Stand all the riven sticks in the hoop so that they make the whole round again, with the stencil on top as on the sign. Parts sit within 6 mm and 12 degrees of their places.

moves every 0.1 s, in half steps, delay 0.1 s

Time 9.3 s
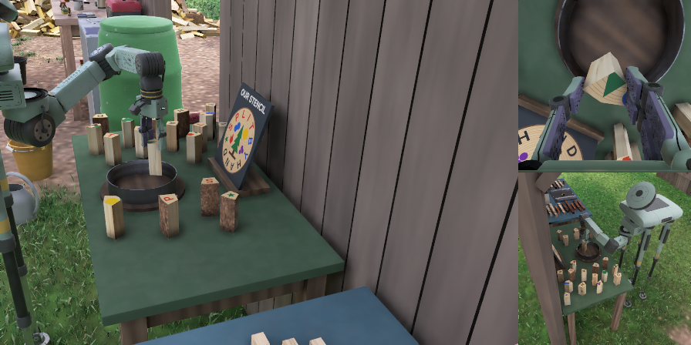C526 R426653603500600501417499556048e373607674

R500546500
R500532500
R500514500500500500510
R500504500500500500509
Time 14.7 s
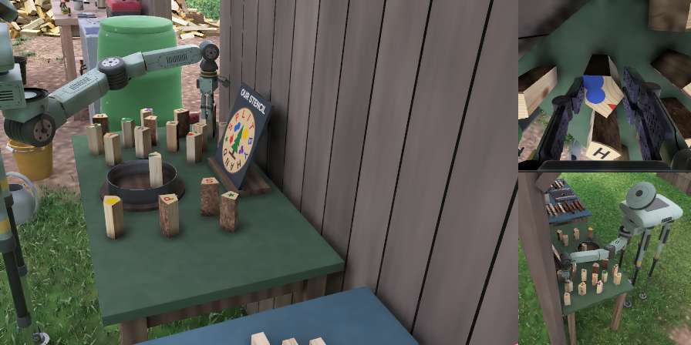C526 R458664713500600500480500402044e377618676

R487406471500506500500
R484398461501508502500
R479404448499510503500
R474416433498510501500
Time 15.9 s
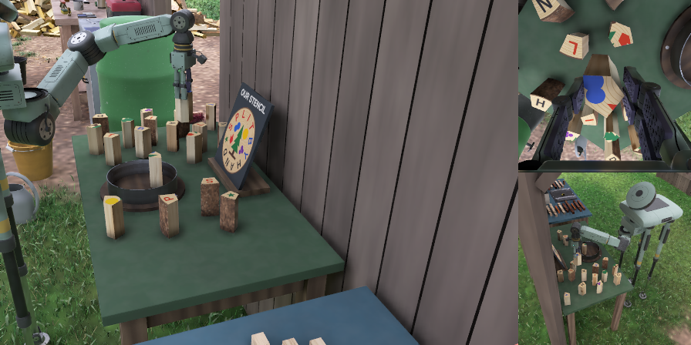C526 R440631668501600501463501407044e354597677

R456502395498508501500e495514510
R458502394498508501500e496500501
R457500392499510503500
R457500390499510503500e513500495
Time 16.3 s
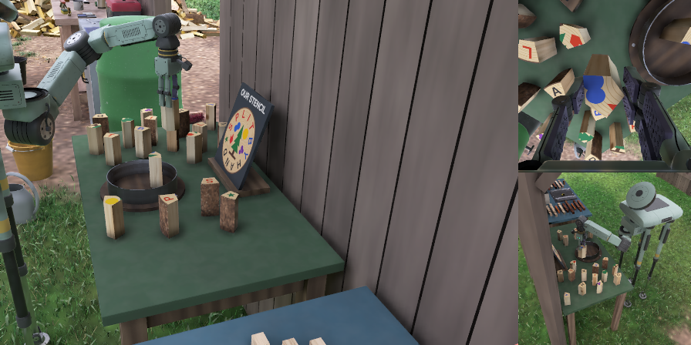C526 R431631645501600501456501410044e351598679

R458502394496508501500e527512499
R459504398496508501500e528504494
R461506401498508501500
R469508418498506501500e528498488
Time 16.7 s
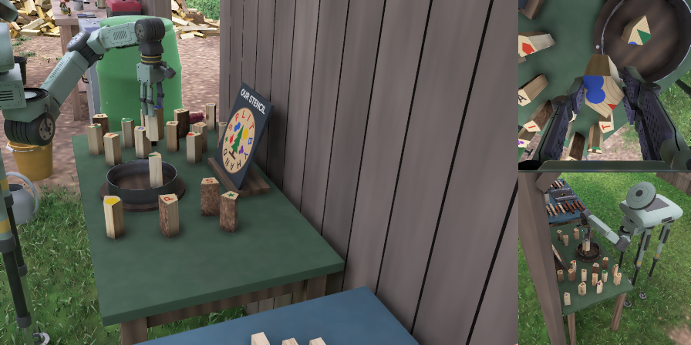C526 R421631622500600501450500413044e355597677

R480508443498504501500e533514497
R491506474e527520503
R497504491
hold
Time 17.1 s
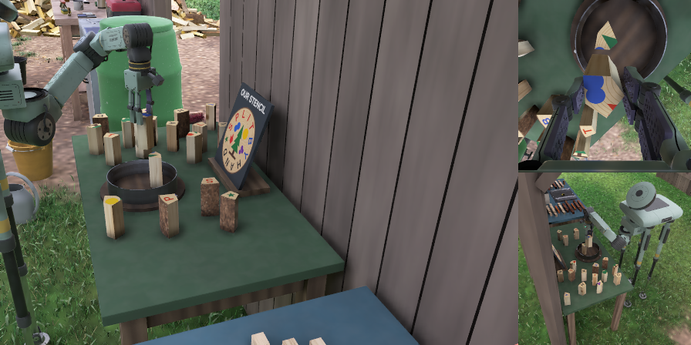C526 R416633610500600501448500415044e361598676

hold
hold
R502508499
R501520497
R501534497500502500500
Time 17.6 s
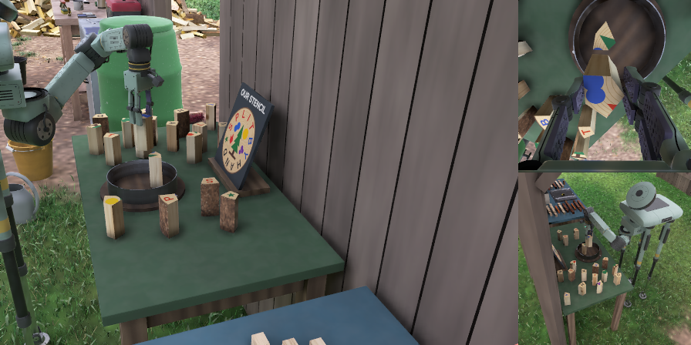C526 R416634609500600500448500415044e362599676

R502546499
R500562500
R500574500
R502580499
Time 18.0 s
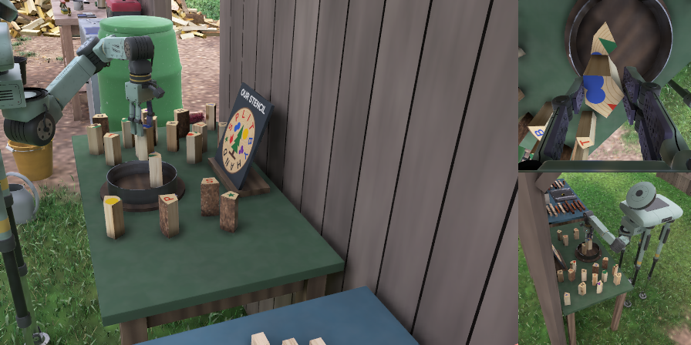C526 R417644609500600500447500415044e362603678

R502576499
R500562500
R500544500
R500524500
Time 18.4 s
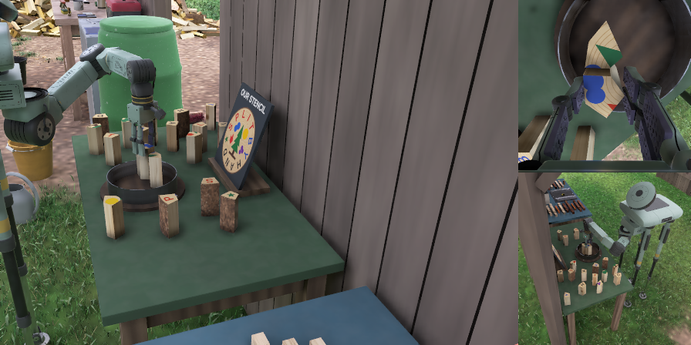C526 R417660609499600500447500415044e363609680

R499510498500500500510
R500502500500500500509
hold
hold
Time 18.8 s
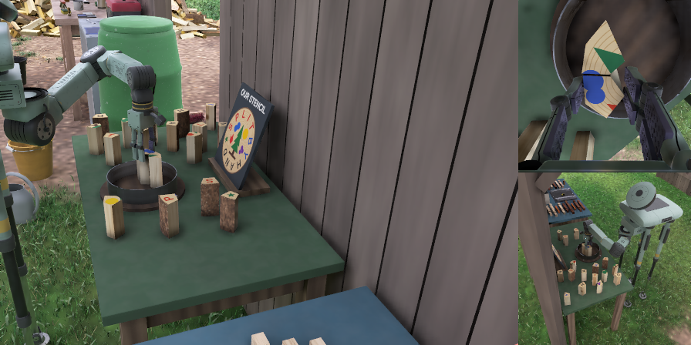C526 R417663609500600500447500415050e364611681

hold
hold
R500488500
R501474502
R505460507500498500500
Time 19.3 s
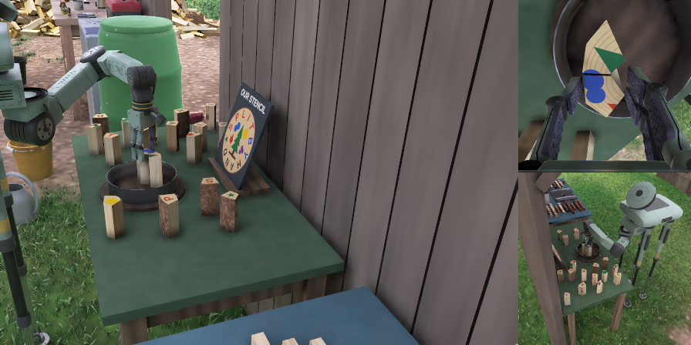C526 R417662609499600500447500415053e363610681

R513452519499494498505
R532464548500486500500
R548482576500478500500
R560494591500474500500
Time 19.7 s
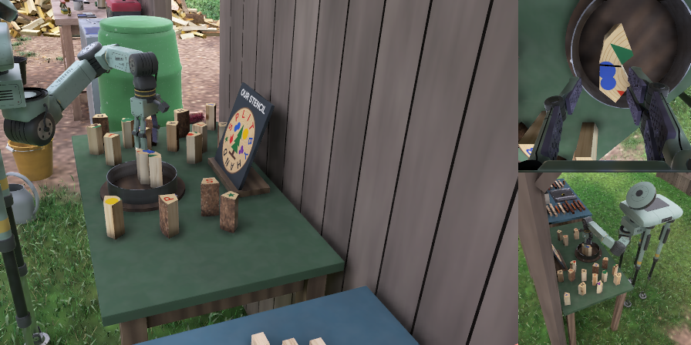C526 R420654614500600500451500413058e361608681

R561498593500474500500
R561500593502474499500
R561502595502472499500
R561506593502474499500
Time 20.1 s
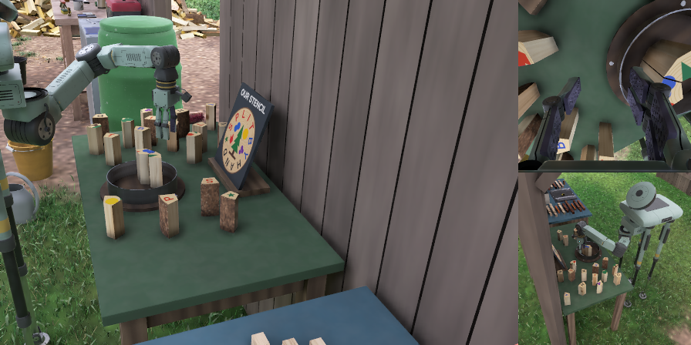C526 R433653634500600499469499405058e359609682

R561512593502474499500
R553518579501476497500
R544522565501480497500
R530520542
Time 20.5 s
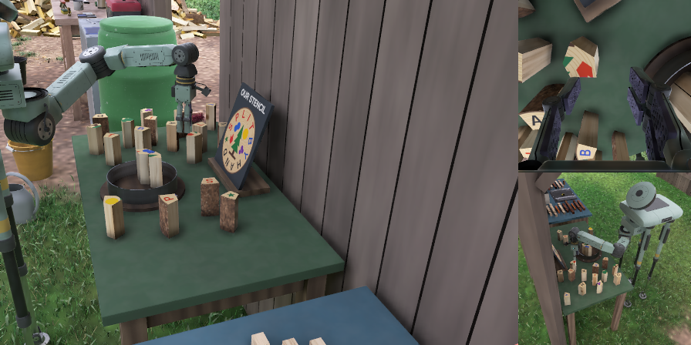C526 R446655653499600499488499401058e362611682

R513512519502496499500
R504504505
R502500499
hold
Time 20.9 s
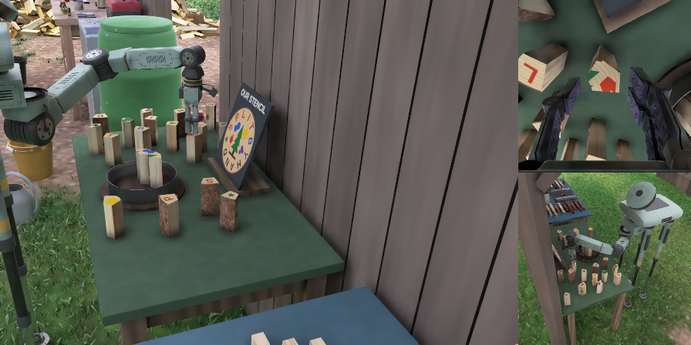C526 R450658659499600500494500400058e364613682

hold
R500500500
hold
R500506500
R498518501
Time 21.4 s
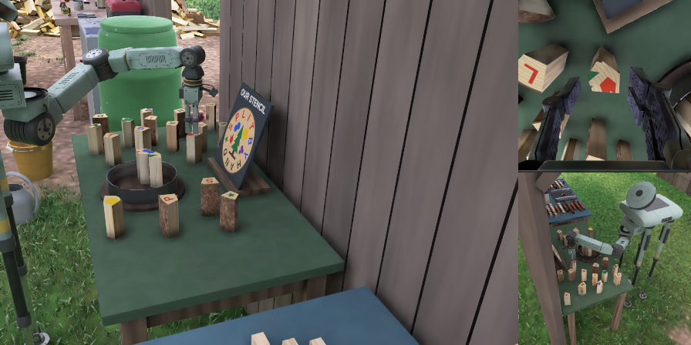C526 R450658659500600500494500400058e364613682

R499530503500498500500
R499538503
R500534500
R500518500
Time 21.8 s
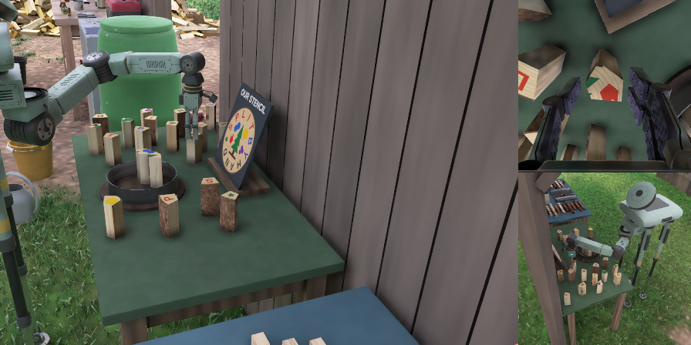C526 R449665659500600500494500400058e363615683

R500506500500500500479
hold
R500502500
hold
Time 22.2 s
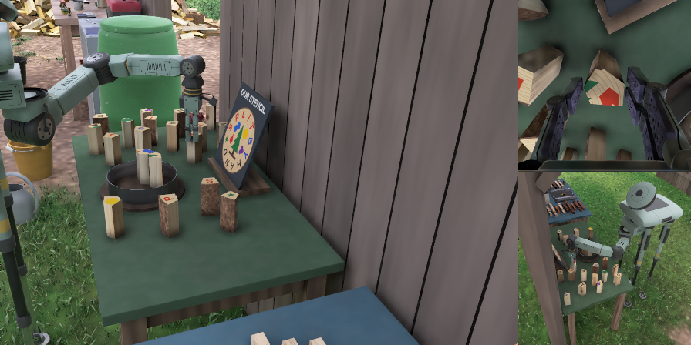C526 R450666659500600500494500400049e363617683

hold
hold
hold
R500488500
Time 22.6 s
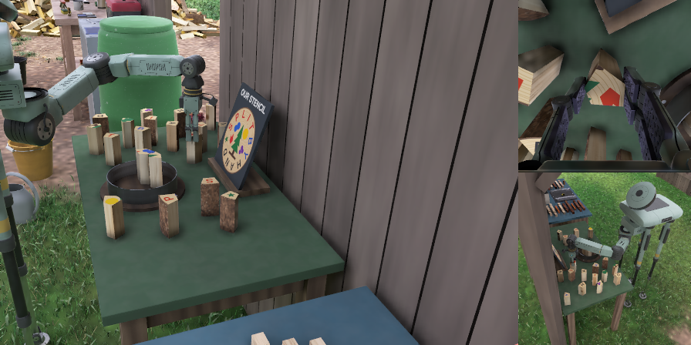C526 R450666659500600500494500400044e363617683

R497474497
R485454482e492484496
R473440467
R462432452
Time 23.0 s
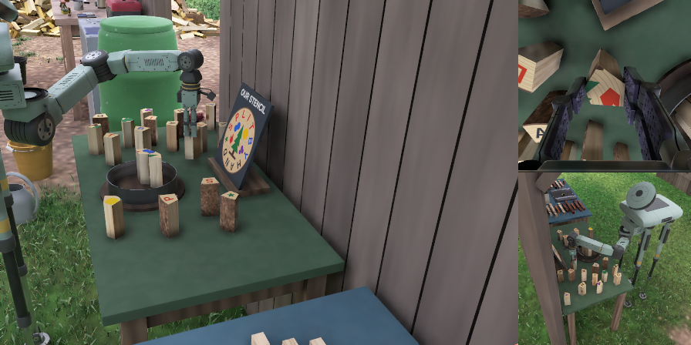C526 R447659656500600500494500400044e363614683

R452430443500504500500
R455438444500528500500
R460448453500554500500
R466458459499570503500
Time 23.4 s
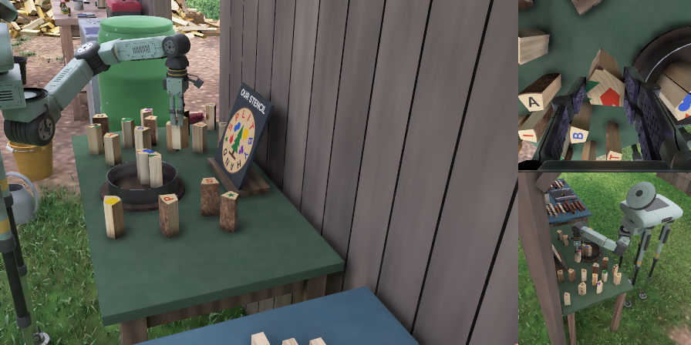C526 R438645645501600501480501402044e358607681

R470466462499576503500
R469468460499578503500
R467470461500578500500
R467472461500578500500e496486495
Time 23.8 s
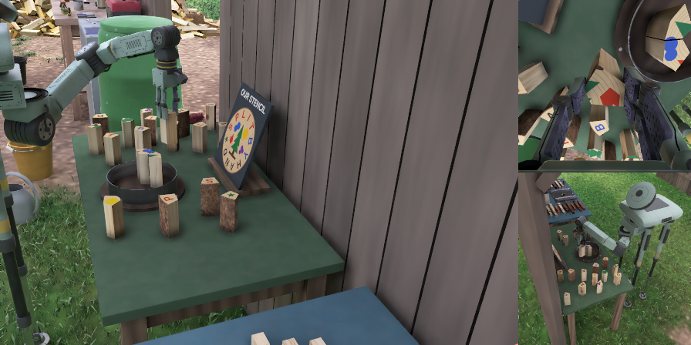C526 R431637637500600500431500427044e359608681

R466474459500578500500e498486494
R466478457500576500500e509500497
R465484455499578503500e503494497
R465488455499578503500e502492495
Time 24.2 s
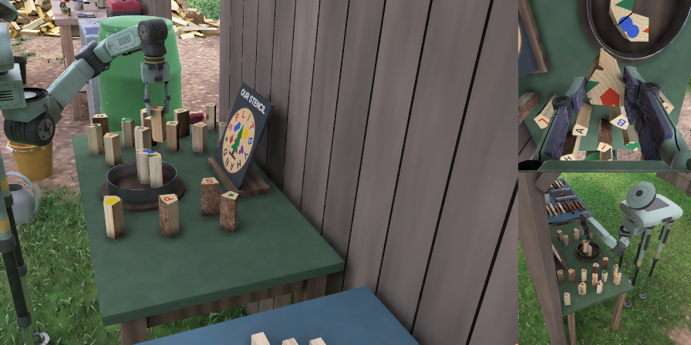C526 R424632628501600500403501478044e359607681

R462490454500576500500e501492496
R462496454500576500500e503496497
R463500456501576502500e516508498
R463502456499576503500e512502498
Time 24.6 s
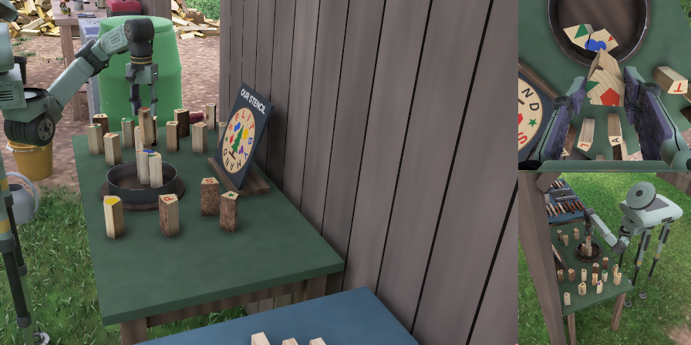C526 R415631618501600500406501534044e360605680

R462504454498576501500e511500496
R466506457500570500500e522510496
R470508464501558502500e520508495
R481506475499536503500e501492496
